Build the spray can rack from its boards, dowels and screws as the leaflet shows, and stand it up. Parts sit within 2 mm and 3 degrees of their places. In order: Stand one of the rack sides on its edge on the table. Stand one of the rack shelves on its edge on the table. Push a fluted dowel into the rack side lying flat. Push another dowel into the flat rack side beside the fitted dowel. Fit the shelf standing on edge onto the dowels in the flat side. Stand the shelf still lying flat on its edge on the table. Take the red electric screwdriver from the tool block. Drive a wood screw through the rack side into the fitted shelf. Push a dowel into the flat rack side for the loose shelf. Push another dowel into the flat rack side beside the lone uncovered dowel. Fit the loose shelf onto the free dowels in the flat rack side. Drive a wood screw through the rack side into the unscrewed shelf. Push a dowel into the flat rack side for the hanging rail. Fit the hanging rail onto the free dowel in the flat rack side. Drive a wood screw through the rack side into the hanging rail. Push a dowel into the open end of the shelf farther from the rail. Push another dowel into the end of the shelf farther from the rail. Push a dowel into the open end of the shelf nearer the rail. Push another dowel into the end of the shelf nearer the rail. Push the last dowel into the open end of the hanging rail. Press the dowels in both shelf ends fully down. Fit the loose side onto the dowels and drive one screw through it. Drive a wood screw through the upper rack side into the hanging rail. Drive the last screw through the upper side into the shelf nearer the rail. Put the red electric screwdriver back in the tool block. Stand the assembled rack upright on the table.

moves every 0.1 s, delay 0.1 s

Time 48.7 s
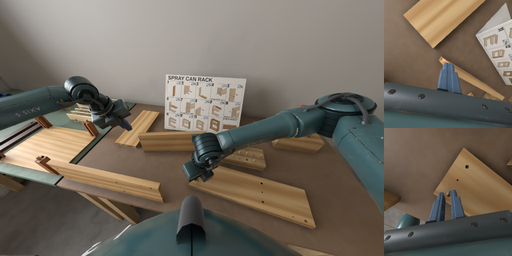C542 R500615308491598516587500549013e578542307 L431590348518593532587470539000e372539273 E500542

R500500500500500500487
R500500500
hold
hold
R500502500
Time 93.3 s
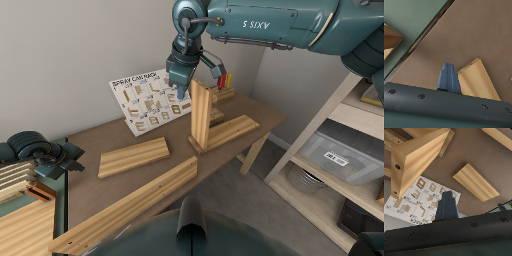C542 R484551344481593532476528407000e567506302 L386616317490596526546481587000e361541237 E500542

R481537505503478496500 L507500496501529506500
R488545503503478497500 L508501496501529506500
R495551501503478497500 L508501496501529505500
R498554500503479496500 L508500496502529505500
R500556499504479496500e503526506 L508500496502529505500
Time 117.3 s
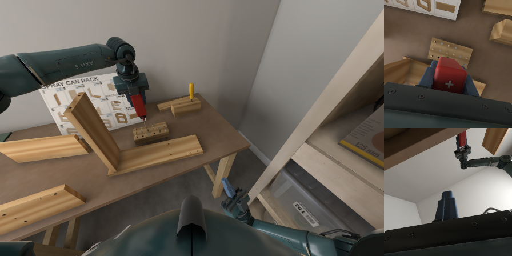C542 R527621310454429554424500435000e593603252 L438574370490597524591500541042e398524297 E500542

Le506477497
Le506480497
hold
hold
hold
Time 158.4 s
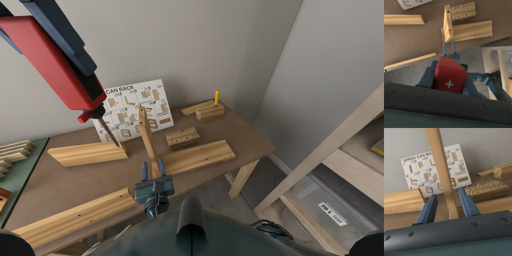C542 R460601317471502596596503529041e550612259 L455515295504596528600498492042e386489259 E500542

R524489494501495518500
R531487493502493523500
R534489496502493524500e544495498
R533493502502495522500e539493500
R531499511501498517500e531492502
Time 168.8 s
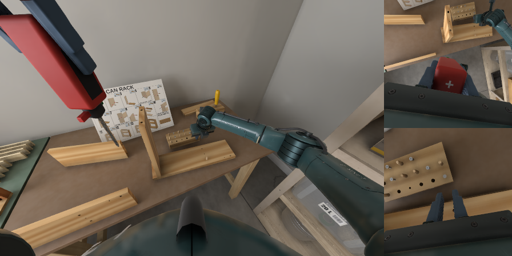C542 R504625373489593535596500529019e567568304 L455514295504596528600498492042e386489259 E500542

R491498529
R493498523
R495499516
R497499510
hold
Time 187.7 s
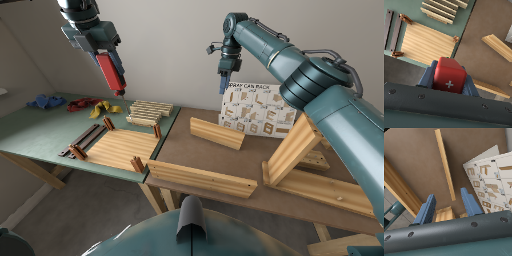C542 R529562378500600500544500590052e555526310 L433536357501597526600501492042e392501282 E500542

R501523500
R501539500
R501550500
R501556499
R501555500
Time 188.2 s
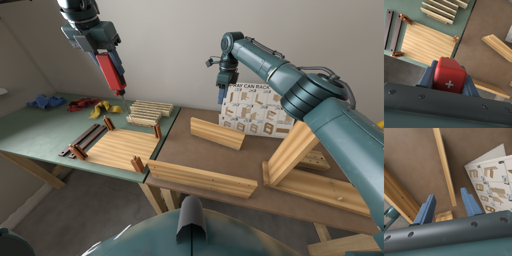C542 R529576378500600500544500590052e560535310 L433536357501597526600501492042e392501281 E500542

R500551500
R501544500
R501536499e502514499
R500527500e500510498
R500518500
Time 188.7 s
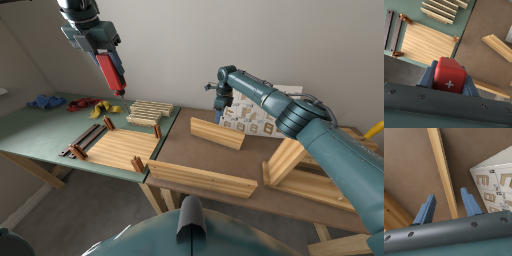C542 R529601378500600500544500590052e562548310 L433536357501597526600501492042e392501281 E500542

R500511500
R501505500
hold
hold
hold
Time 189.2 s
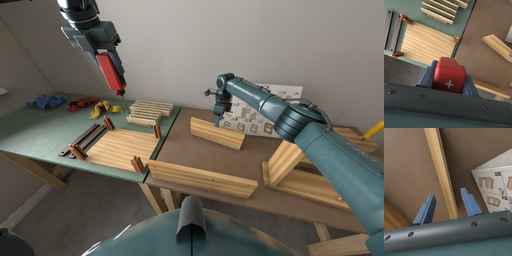C542 R529606378500600500544500590052e562550310 L433536357501597526600501492042e392501281 E500542

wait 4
R500506499
R500513499
R500524499
R500531499
R500536498
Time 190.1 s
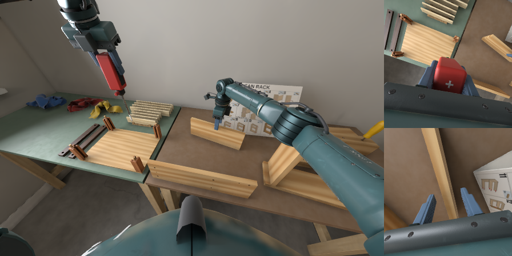C542 R529613377500600500544501590052e561553309 L433536357501597526600501492042e392501281 E500542

R500534498
R499528499
R500521499
R500512500
hold
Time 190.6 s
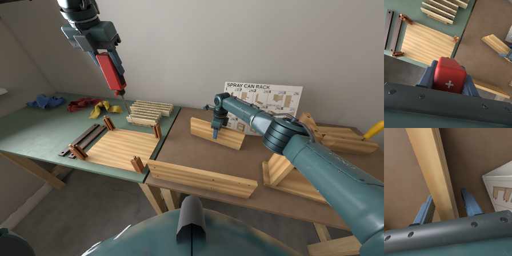C542 R529628377499600499544501590052e557560308 L433536357501597526600501492042e392501281 E500542

hold
R500499500501500499460
R500499500501500499460
R500500499500500500460
R500500499499500500460
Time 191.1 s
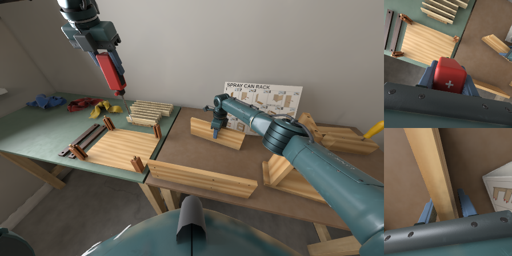C542 R529628377500600501544499590035e557561308 L433536357501597526600501492042e392501281 E500542

hold
hold
hold
hold
hold
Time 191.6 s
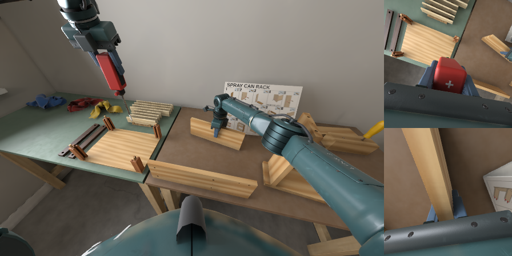C542 R529628377500600500544500590018e556561308 L433536357501597526600501492042e392501281 E500542

hold
R500488500
R500478500
R500470501
R500472500
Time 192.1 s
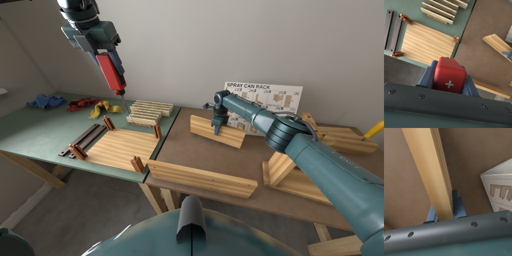C542 R529623377501600500544500590018e558559308 L433536357501597526600501492042e392501281 E500542

R500481500
hold
hold
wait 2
R500498500e502496499
R500494500e503491500 L500494499e500495500
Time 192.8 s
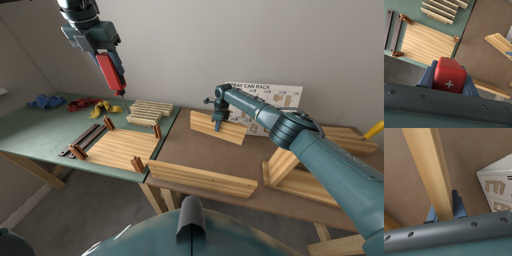C542 R529617377500600500544500590018e560556309 L433536357501597526600501492042e392501281 E500542

R500485500e502485500 L500486499e500487500
R500477500e502480500 L500477499e501480500
R500472500e503477500 L501472499e502477500
R500476500e502479500 L500476499e501479500
R500480500500500501500e501481500 L500479500e500481501
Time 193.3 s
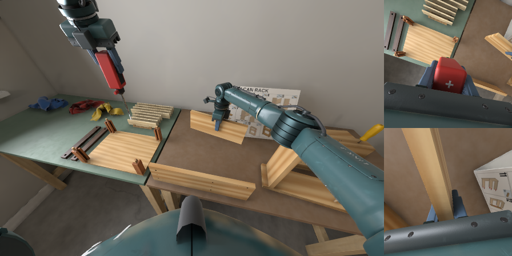C542 R529615377500600500544500590018e561554309 L433535357501597526600501492042e392500281 E500542

R500480500e501481500 L500480500e500480501
R500481500e501481500 L500482499e499480500
R500489499e499485499 L500489499e498484500
hold
hold
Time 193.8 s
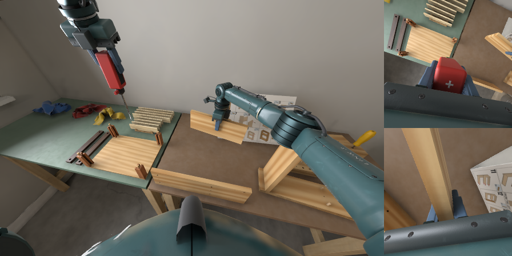C542 R529617377500600500544500590018e561555309 L433536357501597526600501492042e392501281 E500542

hold
hold
hold
B501498495
B504494485
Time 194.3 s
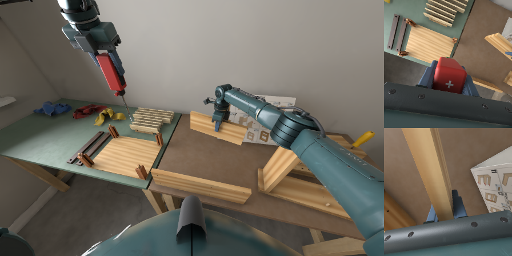C542 R529618377500600500544500590018e561556309 L433537357501597526600501492042e392501281 E500542

B507488472
B510482459
B512476447
B514472437
B516468429
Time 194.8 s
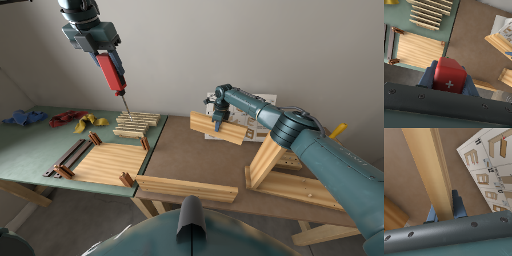C542 R529617377500600500544500590018e561556309 L433537357501597526600501492042e392501281 E500542

B517466424
B517465421
B517465420
B517467423
B516469429
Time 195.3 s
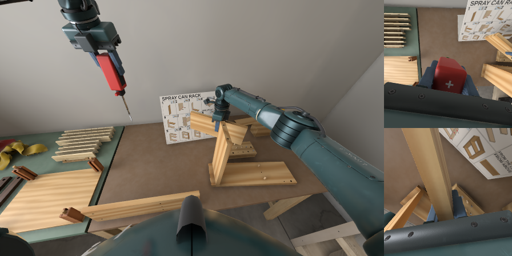C542 R529618377500600500544500590018e561556308 L433537357501597526600501492042e392501281 E500542

B514472435
B512476445
B510481456
B508486468
B504492482
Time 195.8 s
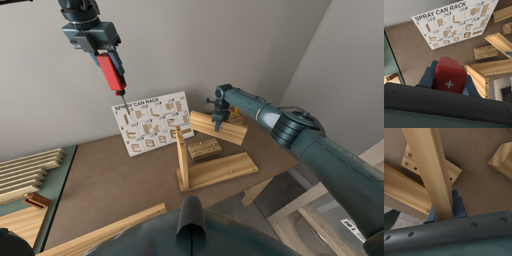C542 R529618377499600500544500590018e561556308 L433537357501597526600501493042e392501281 E500542

hold
R499497499
hold
hold
hold
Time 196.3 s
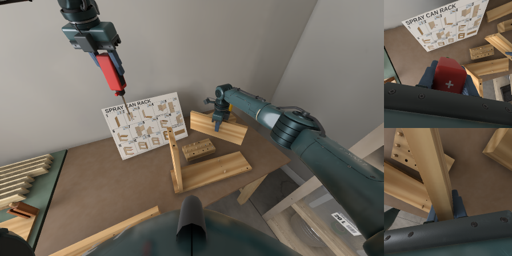C542 R529617377500600500544500590018e561555309 L433537357501597526600501493042e392501282 E500542

hold
hold
R500493497504502503500
R500487494508504507500
R501479490512506511500
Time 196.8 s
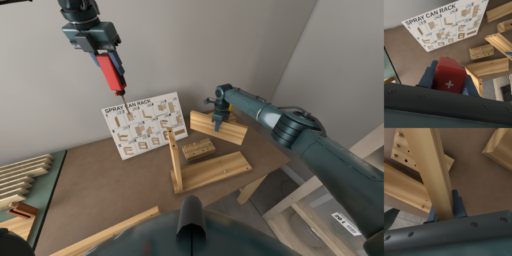C542 R529617376499600502545499589018e564556308 L433537357501597526600501492042e392501281 E500542

R500474486514507513500
R499469484517509515500
R499467483518509516500
R500468483519509516500
R500471483519509516500
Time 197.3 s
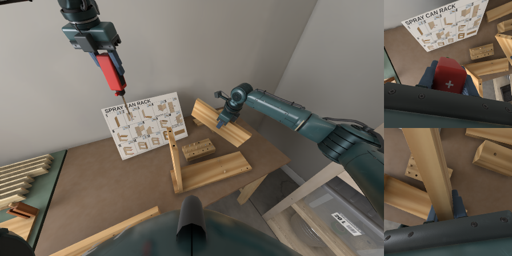C542 R529603370478593530559488580018e592559298 L433537357501597526600501492042e392501281 E500542

R500477482519510517500
R501483482519510517500
R502491481519509517500
R503498481519509516500
R504507481519510516500
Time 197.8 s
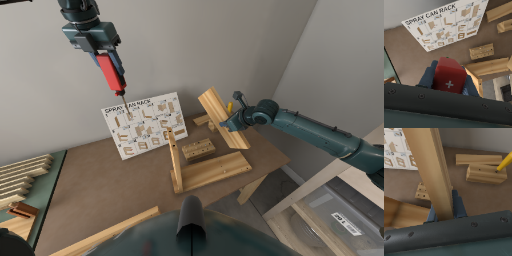C542 R530593361462567564576483563018e610564280 L433537357501597526600501492042e392501281 E500542

R505513480519510516500
R505517480518509516500
R505518481517508515500
R504519483516508513500
R505519484515508512500e474548448
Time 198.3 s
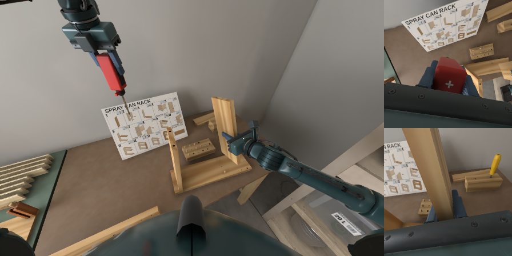C542 R533600352460530587589490544018e614582257 L433537357501597526600501492042e392501281 E500542

R505517485513507511500e467545447
R505514487511506509500e462539451
R504510490508505506500e462530459
R502506493505503504500e469520472
R502503496503502502500
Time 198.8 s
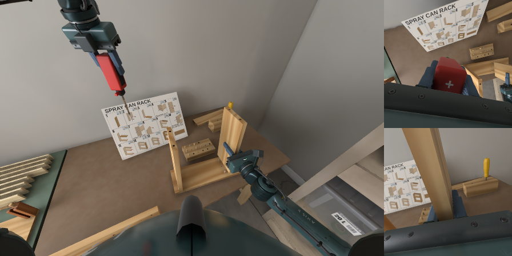C542 R536608344469503595595500531018e594605229 L433537357501597526600501492042e392501281 E500542

R501501499
hold
R500499500
hold
R499501500
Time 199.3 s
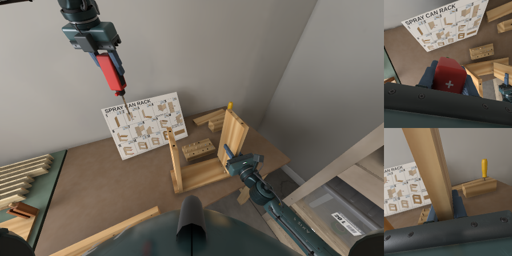C542 R536609344470501595595500530018e592606227 L433537357501597526600501492042e392501281 E500542

R497506503501500501500
R497509504
R497509502
R498507500
R500507500
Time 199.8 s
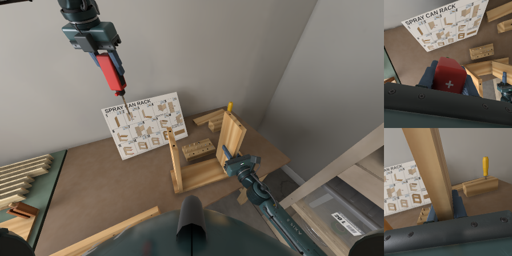C542 R535613345470500595595501530018e584610225 L433537357501597526600501492042e392501281 E500542

R500505500
R500502499500500501500
hold
hold
hold
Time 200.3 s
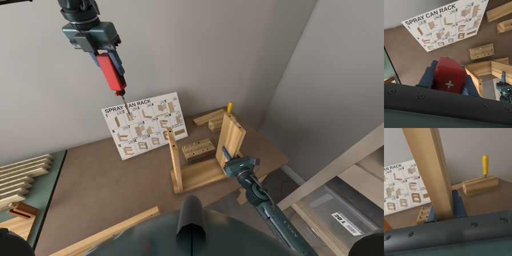C542 R535614345470499595595501530018e581611223 L433537357501597526600501492042e392501281 E500542

R499504500
R499508500
R499511500
R499514500
R499517500
R499519500
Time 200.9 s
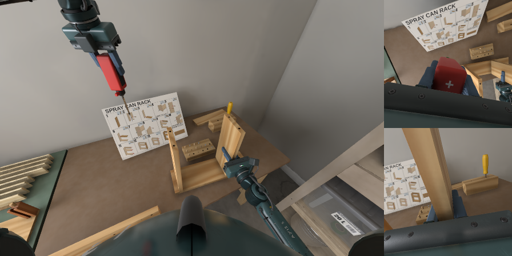C542 R535616346470499595595501530018e577612223 L433537357501597526600501492042e392501282 E500542

R499518500e463508490
Re471506492
hold
hold
R499506500
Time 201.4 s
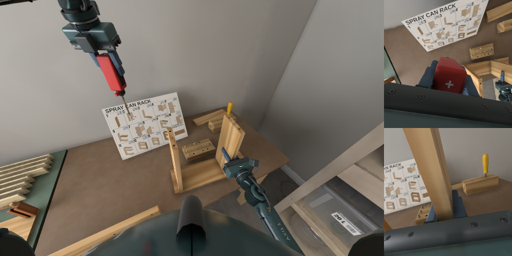C542 R535617346470498595595501530018e571614221 L433537357501597526600501492042e392501282 E500542

R499494500500500499500
R498478500502500495500e555484520
R496461499504500489500e574473534
R496448498507499483500
R493443498508498479500
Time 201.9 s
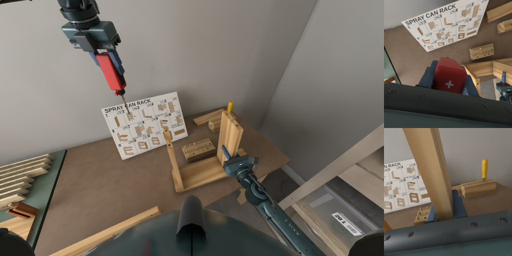C542 R534608345471500596595489528018e595604232 L433536357501597526600501492042e392501281 E500542

R492442499510499476500
R491446498510499475500
R490453498511499475500
R490460498511499475500
R490468498511499475500
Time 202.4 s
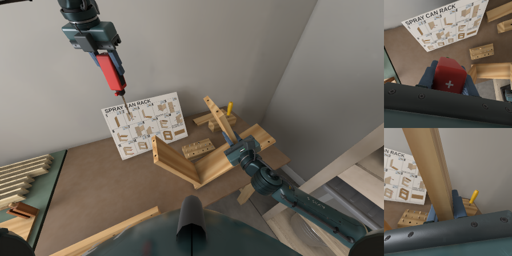C542 R530586343470501595580446526018e608592247 L433537357501597526600501492042e392501281 E500542

R490476497510499475500
R490485497510499475500
R490491497511499475500e501492515
R491497497510499474500
R491501497510500473500
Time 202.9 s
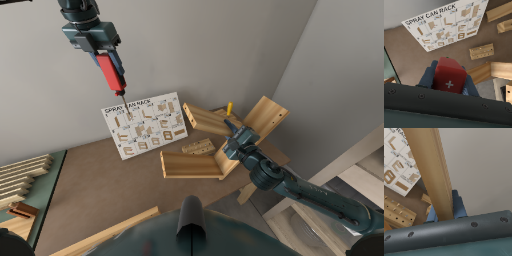C542 R525576342469500595544412515018e610586258 L433537357501597526600501492042e392501281 E500542

R491503496509499473500
R490503497510499473500
R491503497510499472500
R491504497510500471500
R491504496510500471500
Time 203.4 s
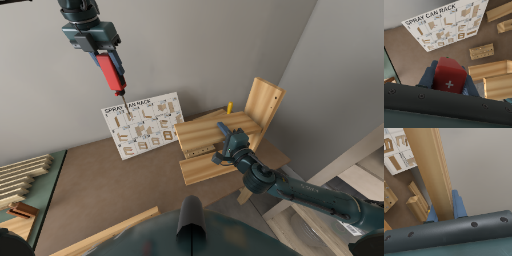C542 R520579340468501595497400500018e609584263 L433537357501597526600501492042e392501281 E500542

R491504496510499471500
R491503497510499471500e497495512
R491504497510499470500e496495513
R491507496511499470500e495497511
R491511496511499469500
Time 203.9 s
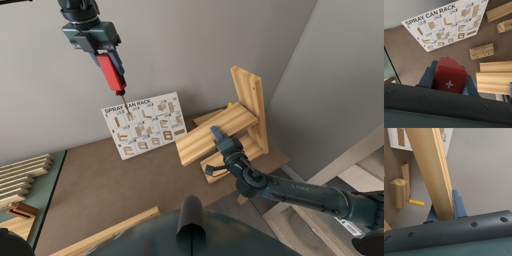C542 R516582339469502595451414486018e606584269 L433537357501597526600501492042e392501281 E500542

R491517496511499469500
R491524497510500469500
R491532496510499469500
R492538496508500470500
R492541496507500472500e488508504
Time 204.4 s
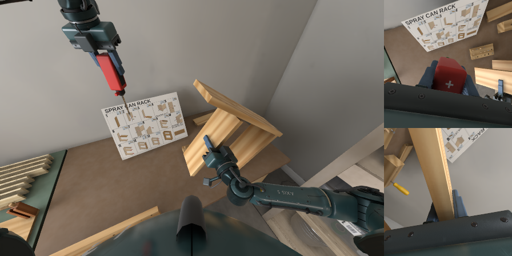C542 R511593338469501595416452473018e602586272 L433537357501597526600501492042e392501281 E500542

R493541497507500474500e487508505
R494539497507499477500
R495536498506500480500
R497526498504500487500
R499515499501500493500
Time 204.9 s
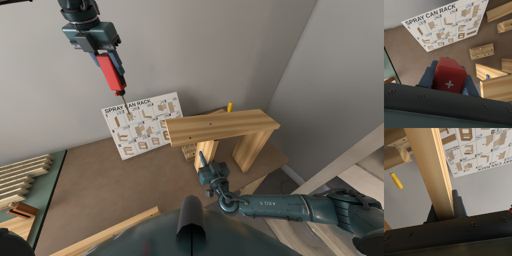C542 R507614336470502595405493470018e595591272 L433537357501597526600501492042e392501281 E500542

hold
R501507500
hold
hold
hold
L509494498
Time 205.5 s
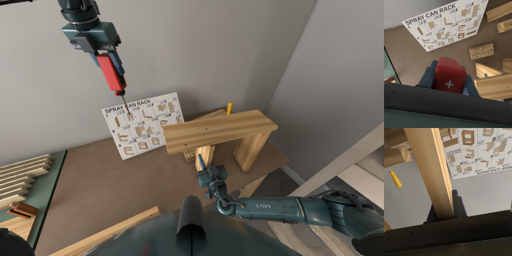C542 R507617336470500595405497470018e594593273 L433537357501597526600501492042e392501282 E500542

L519487495
L533478492
L541473490
L546470489
L545471488e531479504
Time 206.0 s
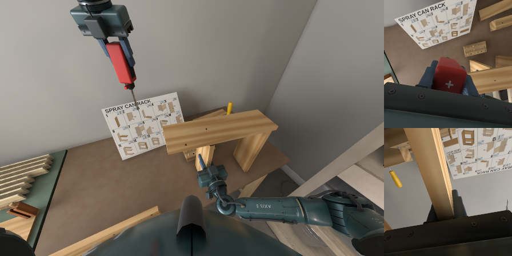C542 R507617336470500595405497470018e594593273 L447528353501597526600501492042e398496284 E500542

L546473488e534480503
L546476488500500501500e535482503
L547482488e534486504
L548488488e534488504
L549497488e533492504
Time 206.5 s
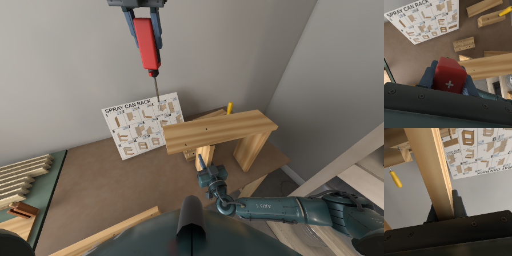C542 R507617336470500595405497470018e594593273 L471516346500597526600502492042e415487286 E500542

L549504487e533495504
L550510487e533497504
L549513488e533499504
L545513489e532500504
L539512490e529501503
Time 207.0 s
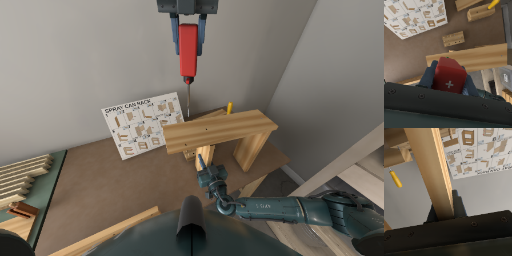C542 R507617336470500595405497470018e594593273 L497520339500597526600502493042e433484288 E500542

L531510492e524501501
L524508494500500500500
L516504496
L510502498
hold
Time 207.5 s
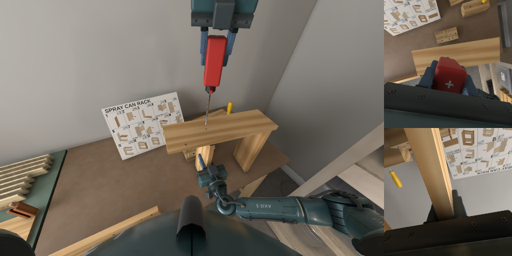C542 R507617336470500595405497470018e594593273 L510524336499597525600503493042e444485289 E500542

L501500501
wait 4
L499500501
hold
hold
hold
L499503499
L499506498
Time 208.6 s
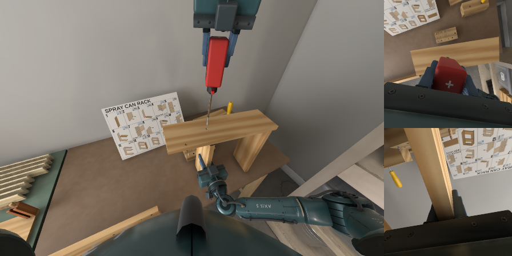C542 R507617336470500595405497470018e594593273 L511524336499597526600503493042e445485289 E500542

L499508498
L499507499
L499507500
L499507500
L500508500
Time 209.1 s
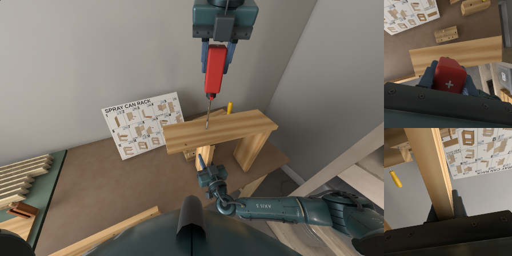C542 R507617336470500595405497470018e594593273 L511529335499597526600503493042e443486289 E500542

L500509500
L500506501
L499502501
hold
hold
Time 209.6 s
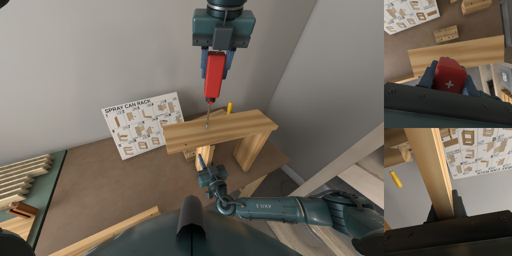C542 R507617336470500595405497470018e594593273 L510532335499597526600502493042e442487290 E500542

L500505500
L500511500
L499513501
L499511501
L499512500
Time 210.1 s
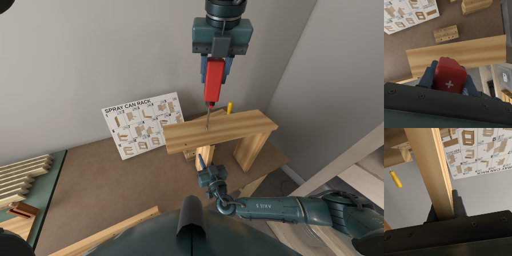C542 R507617336470500595405497470018e594593273 L510535335500597526600502493042e442488291 E500542

L499516500
L500517501
L500518502
hold
hold
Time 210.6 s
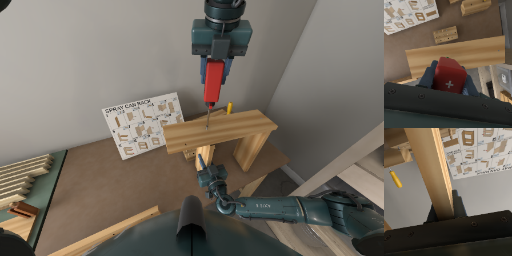C542 R507617337470500595405497470018e594593273 L510535335500596527600501493042e441488292 E500542

L500518502
L500518502
hold
L500518502
hold
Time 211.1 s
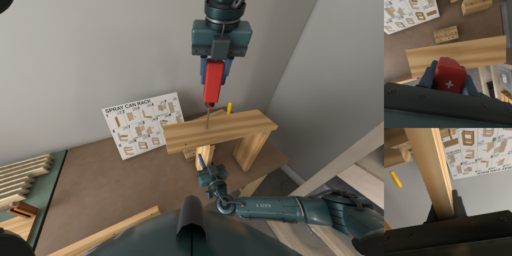C542 R507617337470500595405497470018e594593273 L510535335500596527600502493042e441488292 E500542

L500518502
hold
hold
L500518503
hold
